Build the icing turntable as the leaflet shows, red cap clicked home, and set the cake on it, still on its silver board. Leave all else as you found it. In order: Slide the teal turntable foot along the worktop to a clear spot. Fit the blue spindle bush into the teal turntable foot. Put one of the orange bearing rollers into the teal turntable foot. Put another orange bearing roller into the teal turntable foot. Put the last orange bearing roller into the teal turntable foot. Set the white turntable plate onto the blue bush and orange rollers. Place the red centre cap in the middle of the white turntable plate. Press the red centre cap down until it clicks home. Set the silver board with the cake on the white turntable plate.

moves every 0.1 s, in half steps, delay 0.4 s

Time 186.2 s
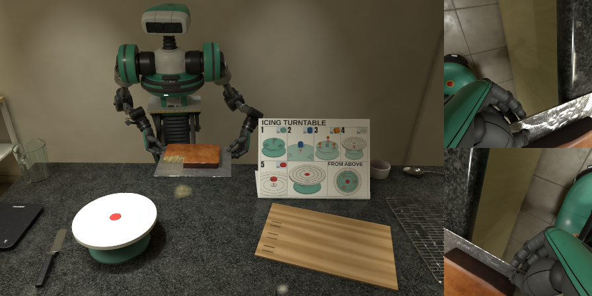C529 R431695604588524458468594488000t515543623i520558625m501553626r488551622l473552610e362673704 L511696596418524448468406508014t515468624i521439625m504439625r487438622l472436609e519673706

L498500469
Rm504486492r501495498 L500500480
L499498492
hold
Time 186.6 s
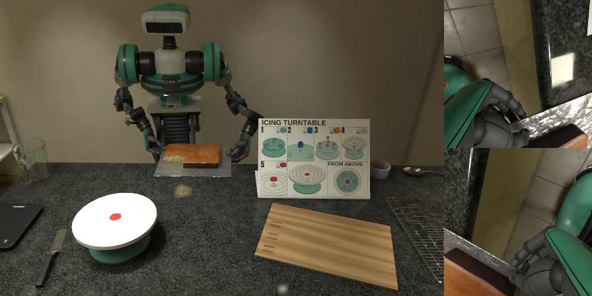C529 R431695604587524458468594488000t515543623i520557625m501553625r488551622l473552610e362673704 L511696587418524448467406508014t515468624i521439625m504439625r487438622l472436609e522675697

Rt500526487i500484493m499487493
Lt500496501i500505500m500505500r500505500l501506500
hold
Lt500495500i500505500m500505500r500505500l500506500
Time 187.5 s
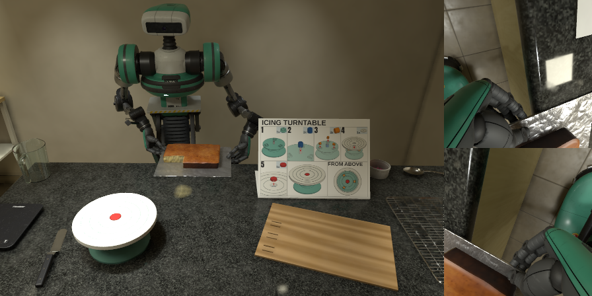C529 R431695604588524458468594488000t516543623i521557625m506553626r488550622l473552610e362673704 L511696585419524447467406508005t516463625i521442626m504444626r487444622l472443609e523676695

Rt500499500i500501500m500501500r500501500l500501500 Lt504471485i499519492m501508495
Rt500498500i500501500m501501500r500502500l500502500 Lt504469484i499519492m501509496r501505498
Rt500498500i500501499m501501499r500502500l500503500 Lm501509496r501506497
Rt500497500i500501499m501502499r500503500l500504500
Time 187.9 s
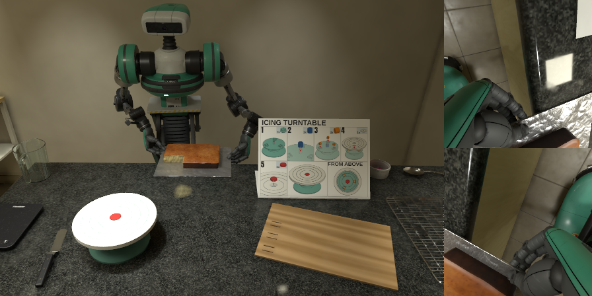C529 R431695604588524458468594488000t516543623i521558625m505554626r487551622l473552610e362673704 L511696585419524447467406508000t515460625i521443626m504446626r487449622l472448609e523676695

Rt500494500i500504499m500506499r501508499l500507500 Lt501471484i494520491r501504498
Rt499494501l501506500
Rt499495501i500503500m499504499r500506499l500506500
Rm498500500l500504500 Lt501472485r501506497
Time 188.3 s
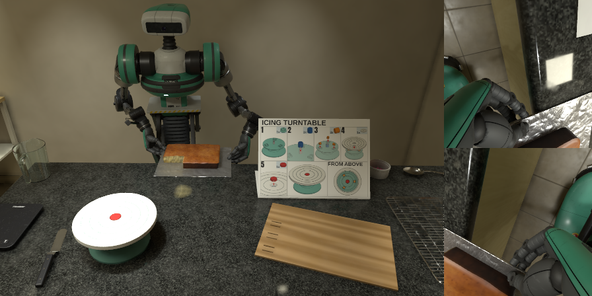C529 R431695604588524458468594488004t516540624i521561625m506557626r487554623l473555610e362673704 L511696585418524447467406507000t518458624i526444626m504448625r487451622l472448609e522676695

R500500497i500500501
R500500487t500499500i500499500e498506486
R499500474i500498500e500514473
R499500462i500497500e504518461
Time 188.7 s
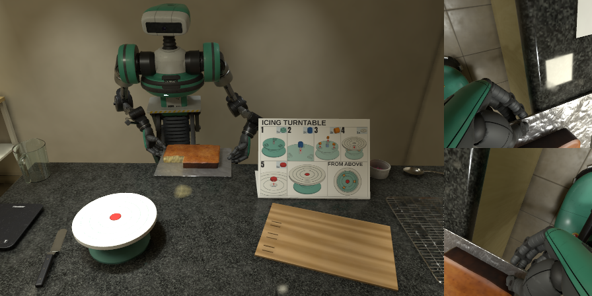C529 R431695604588524458468594488015t515534624i521565625m506563625r488561621l473562610e362673704 L511696585419524447467406508000t517458623i523444626m504447625r487450622l472448609e522676695

R499500454e508522456
R498498452e510520453
R499500454e510518453
R500500453e510516453
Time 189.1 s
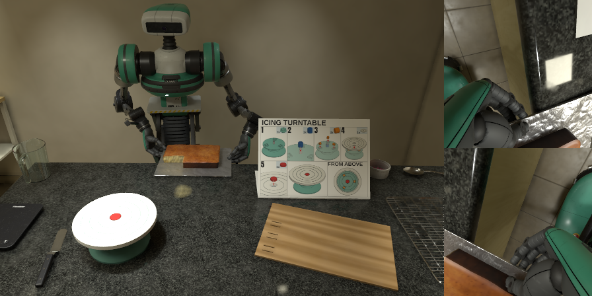C529 R431695599588524458468594488015t515533624i521564625m504562625r488562621l473564610e362676699 L511696585419524447467406508000t517458623i523444626m504447625r487450622l472448609e522676695

R501500458 Lt500472486m500509495
R501498468i500499500
R500498480
hold
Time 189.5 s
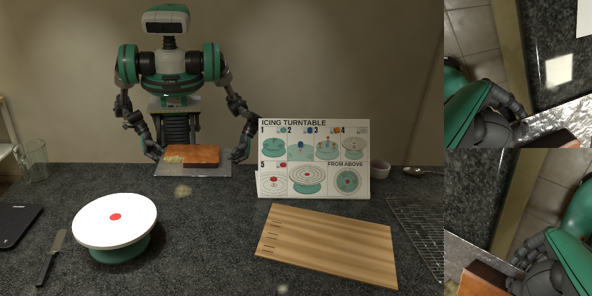C529 R431695591588524458468594488014t515533624i521563626m504562625r488562621l473564610e364679689 L511696585419524447467406508000t517458623i523444626m504447625r487450622l472448609e522676695

hold
hold
Rt500505500i500494500m500495500r500496500l500494500 Lm502509495r502507496
hold
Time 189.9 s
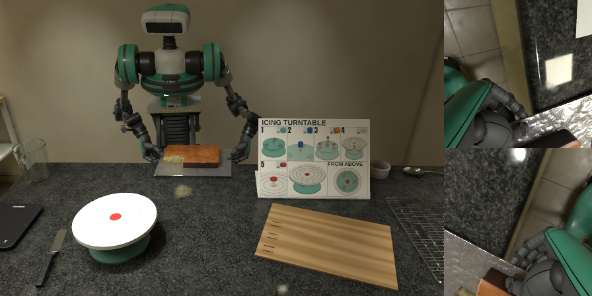C529 R431695585588524458468594488014t515533624i521562626m504562625r488562621l473564610e366681684 L511696585419524447467406508000t517458624i523444626m503447625r487450622l472448609e522676695

Rt500505500i500498500m500494500r500495500l500494500
Rt500505500i500500499m500494500r500495500l500494500
Rt500504500m500494500r500495500
Rt500505500m500500499r500495500
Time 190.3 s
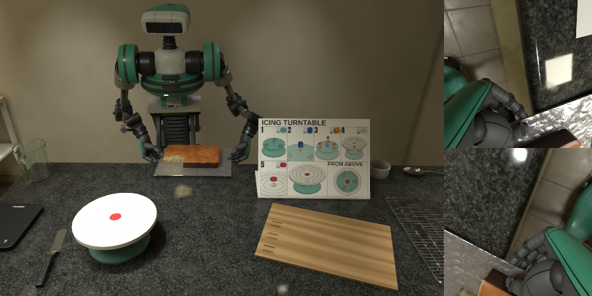C529 R431695585588524458468594488008t515536624i521560627m504558626r488559621l473559610e366681685 L511696585419524447467406508000t517458624i523444626m504447625r487450622l472448609e522676695

Rt500503499i499495499m500497498r500495500l500498499
Rt501515493i499488496m500494496
Rt503525487i499482494m501490495r501496498l500499500
Rt503526486i499483493m501490495r501495498 Lt499472486i497521490
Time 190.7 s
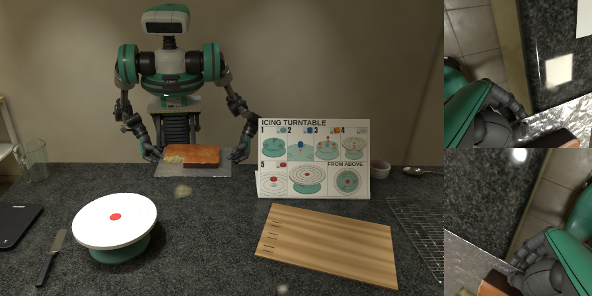C529 R431695585588524458468594488002t515541625i521560626m504555627r488553622l472554610e365681685 L511696585419524447467406508000t517458624i523444626m504447625r487450621l472448609e522676695

Rt502519491i499487495m500492496
Rr500496498
Rt502520491i499486495 Li501519492
R499498502t502523488i499484493m501491496r501495498
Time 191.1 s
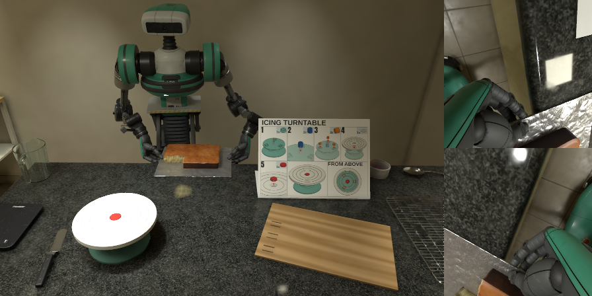C529 R431695585588524458468594488000t516544623i521558626m505555625r488552622l472552609e366681685 L511696585419524447467406508000t517458624i522444626m504447625r487451621l472448609e522676695

Rt503526487i499483493
Rt503527485i500482492m501490495 Li496521490
Rm501490495r501494497
hold
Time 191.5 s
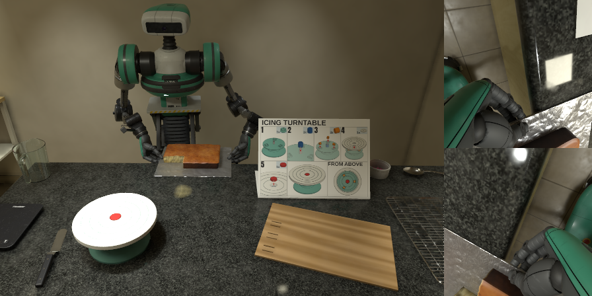C529 R431695585588524458468594488000t516543623i520558625m503554625r487551622l472552609e366681685 L511696585419524447467406508000t517458624i524444626m504447625r487451621l472448609e522676695

hold
R497496500 L502496501t498473486i499519491
R497492500 L502492501
R497486500 L502486501
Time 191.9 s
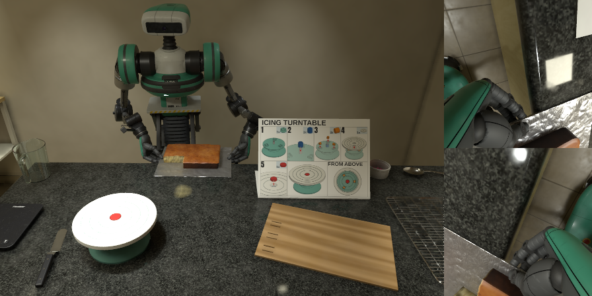C529 R431695585588524458468594488000t516543623i521558625m503554625r487551622l472552609e366681685 L511696585419524447467406508000t517458624i520444626m504447625r487451621l472448609e522676695

R497480500 L502480501t496471486i494521490m500507496
R494472498 L500472497
R491464496 L496462495
R486456489497500500500t501527486i498481492m501492496r501496498 L490454490498500499500t498473486i500520491m501509495
R481450486 L484448488
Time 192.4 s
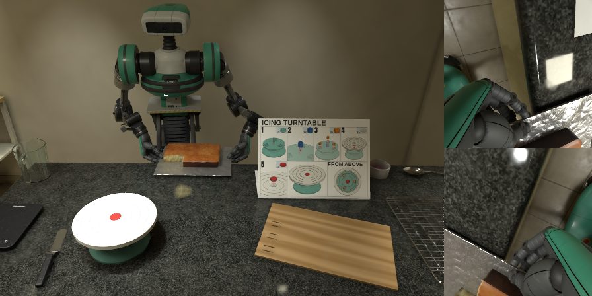C529 R431693585588524458468594488000t516543623i521558625m503554625r487551622l472552609e366681684 L511694585418524447468406507000t518459624i525445626m504448625r488451621l472448609e523675695

R474444481497500500500 L477444483497500500500
R471440479497500500500 L477440481496500499500t495471485i493522489m500506497
R471438476e487500453 L475438479496498499500
R471438476497498500500 L475436479496498499500
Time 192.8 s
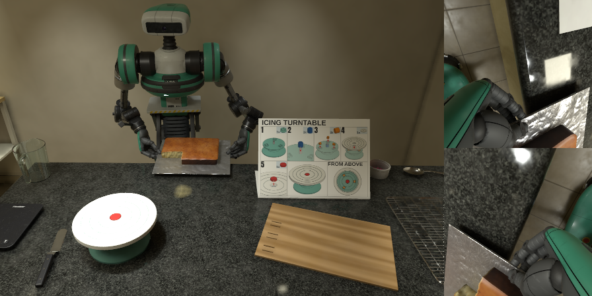C529 R429685583587524458468594487000t515544623i519558625m503554625r488551621l472552609e366681680 L509686583419524447467406508000t519459624i527445626m504449624r488452620l472448609e524675692

R469440475496498499500t502526487i502480492m502491496 L472438477i499521490m501507496
R467442473 L471440476496500499500
R463448470 L466446472
R457454464497498500500 L459452468497500500500i503519492r501503499
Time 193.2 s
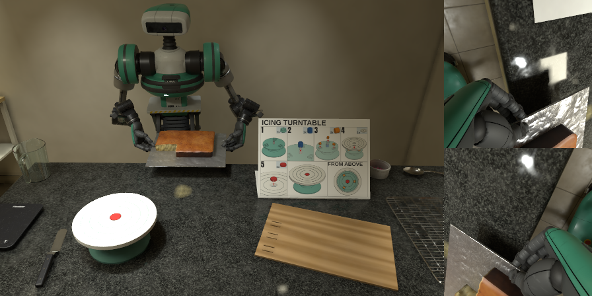C529 R423673578588523458468594485000t515544623i518558625m503553625r488549621l472552609e364681671 L503674579419523446467406510000t516458624i519444626m504448625r488453620l472448609e526675685

R449464455 L451460462
R444468448 L446468455500498500500i500521490
R440474446500498500500 L443472453i493522488r501505497
R440476446t500526486l501498499 L441474452498498499500
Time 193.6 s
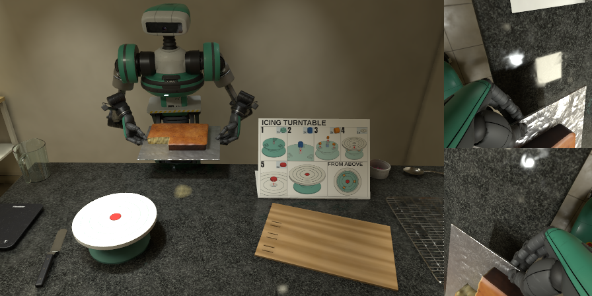C529 R416663572588522458468593484000t516544623i520558626m505553626r488549621l472552609e362680661 L496664573419522445467406511000t515458624i520444626m505448625r488453620l472448609e527675675

R443478443500498500500 L442476450498498499500t499472486i499520491
R447480441 L446478448
R453484436500498500500 L453484443500498500500i498521490r500504498
R459490430 L459488438500496500500i494523488
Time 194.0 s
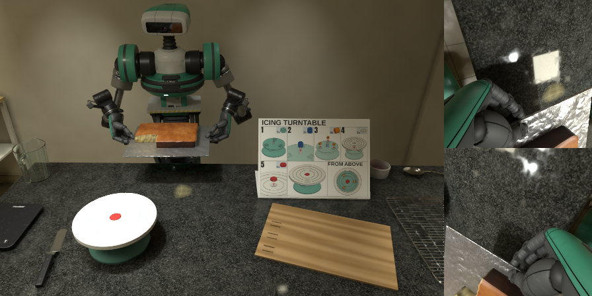C529 R405658561589522460469593483000t516543623i520558626m505554626r488550621l473552609e359677651 L485659564420522444467406511000t515459624i520444625m505448625r488452621l472448609e525673662

R466494425500498500500 L464492434
R470496423 L468494432i499521490r501505497
R473496423499498502500 L470496433499498502500
R473498423 L471496431499496502500
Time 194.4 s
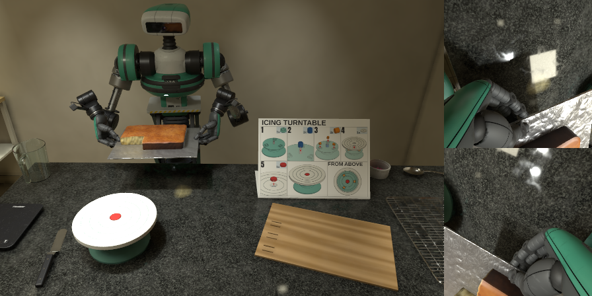C529 R394655546590522461469593482000t516543623i520558626m505554626r488550621l473550609e356671640 L475656550421522442467406510000t516458624i520444625m505448625r487451621l472448609e520671649

R473498423499498502500 L468498432500496500500i503519492
R473498423 L468496432
R473496423500498500500 L468496432498498499500i501521491r501504498e478464452
R473496425 L472496434498496499500t496472486i495522489e492458454
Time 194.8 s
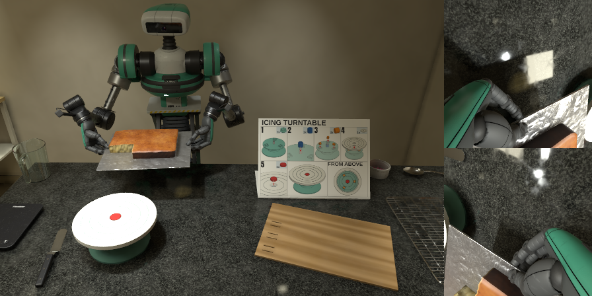C529 R390655532590522463469593481000t516544623i520558626m505553626r488549621l473550609e356664629 L470656538422521441467406510000t515458623i517444625m505447625r488452620l472448609e514666638

R477496433t499525487i499480491m500492496 L474498441e494458458
R482498444499500502500 L478496452t498474487i502521491e493462465
R486496462i501479490 L485496467500498500500e496470475
R492496477i504478489r500498499 L490496480e502478484
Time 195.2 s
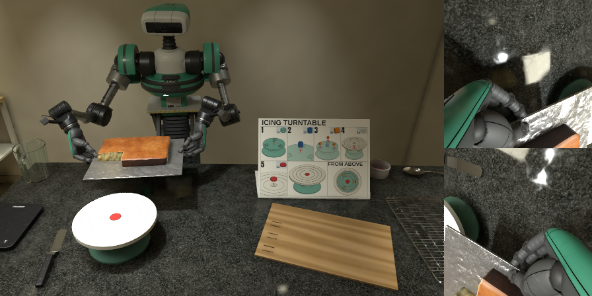C529 R383655514591522465470594481000t516544623i520558626m505553626r488549621l473550609e357653617 L463656522424522439466406509000t516458623i518444626m505447625r488452620l472448609e509659628

Ri501478490 L496496492
Rt494526487i496482492m500494497
Rt494525487i498480491
hold
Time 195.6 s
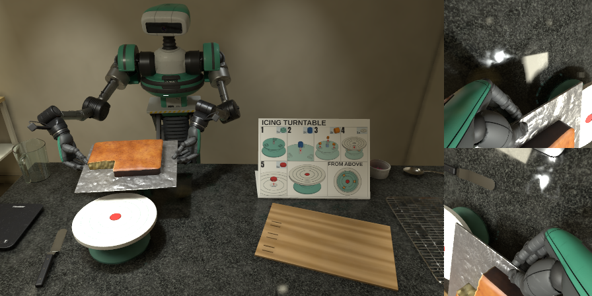C529 R381655507591522465470593481000t519543623i524558626m504552625r488548620l473550609e358644611 L460656515424522439466406509000t516458623i516444625m505447625r488452620l472448609e509653622

Lt497474486i504521490r501503499
Rt493525487i494483493
hold
R499496502t492525487i494482492r501496498 L502496504
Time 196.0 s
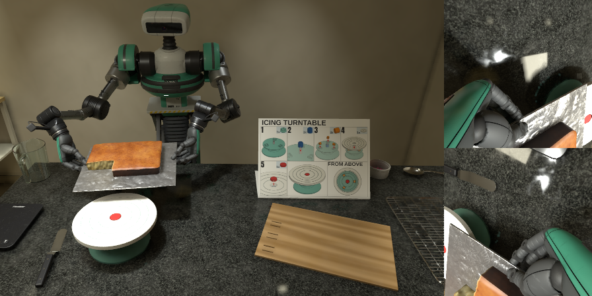C529 R381654507591522465470593481000t519544623i526558626m504553625r488549621l473550609e359643611 L461656515424522439466406509000t516458623i516444625m505447625r487451621l472448609e509652622

Rt493523488i497478490m501492496
hold
hold
hold
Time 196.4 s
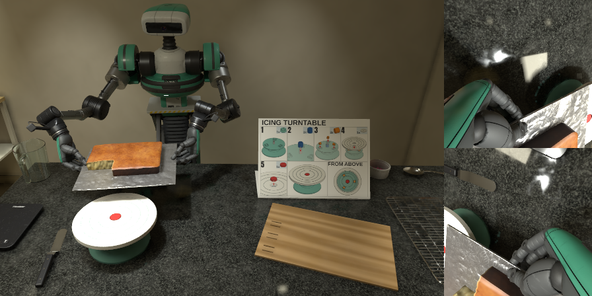C529 R381655507591522465470593481000t518545623i521559626m504554626r488549621l473550609e359643611 L460656515424522439466406509000t515457623i517444625m505447625r488451621l472448609e509652622

Ri496480491 Lt497474487i503521490m500509495
B501500500
B505500500
Rt493523488i498478490 B510499500
L503498500 B516499500
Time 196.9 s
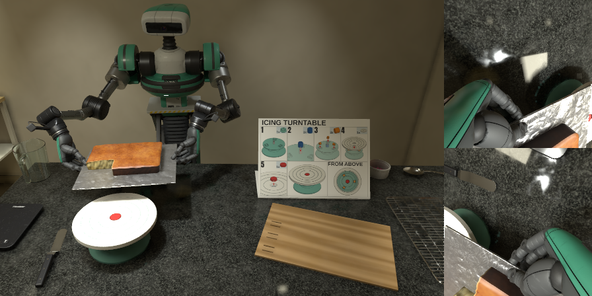C529 R381655507591522465470593481000t518544623i524559626m504553626r488550621l473550609e359643610 L461656515424522439466406509000t515458623i517444625m505447625r488451621l472448609e509652622

Ri501477489 B522499500
R500500497i504476489 B527499500
B531498500
B534498500
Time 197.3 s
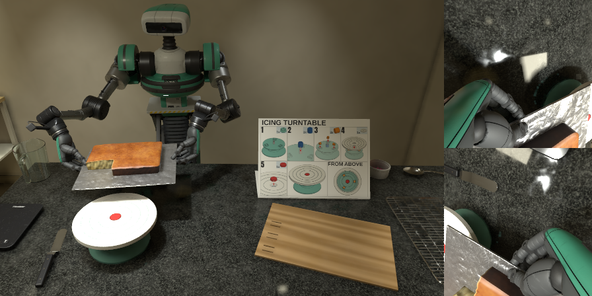C529 R381654505591522465470593480000t515544623i516558625m504554626r488550621l473550609e359643607 L461655513424522439466406509000t516458623i519444626m504447625r488452621l472448609e509652619

Ri501477490 B537498500
B539498500
B540498500
Rt496522489i502476489 B540498500
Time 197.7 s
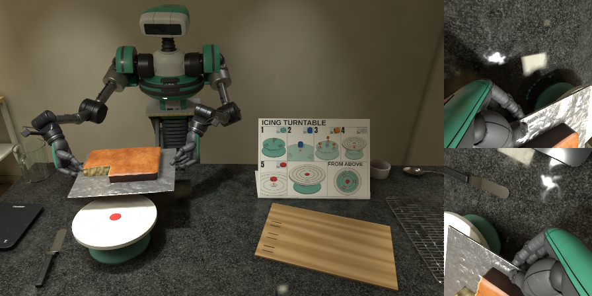C529 R381655493591522465470593481000t515544623i519558625m504554626r488550621l473550609e359643595 L461655501424522439466406509000t516458623i519444625m504447625r488451621l472448609e509652607

B539499499
B537499499
Rt494523488i498480491 B535498500
Lt496475487 B532498501
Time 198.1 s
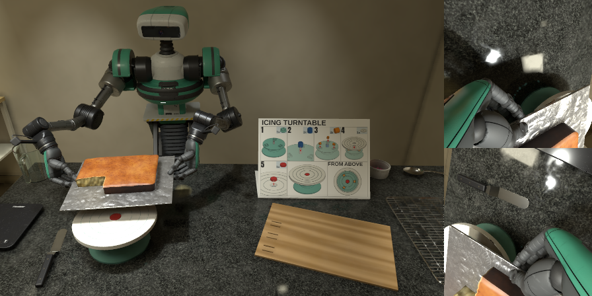C529 R382655475591522465470593481000t515544623i518558626m504554626r488550621l473550609e359643579 L461656483424522439466406509000t516458623i519444626m504447625r488451621l472448609e510652591

Rt493524487i496482491m500493496 B529498500
Ri495483492 B524499499
B519499500
Rt495523489i499478490m501492496 B513500500
